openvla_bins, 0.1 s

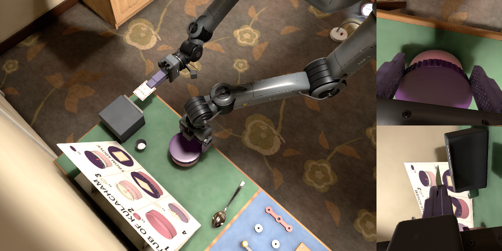R -133 -145 1161, -69 65 -30, -2 40 92, 0. L 21 45 1126, -4 42 91, 71 65 -27, 92. Base. Camera 1109, 2 -40 -92

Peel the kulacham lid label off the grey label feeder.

128 128 128 128 128 128 1 128 128 129 129 129 127 223 128 128 128
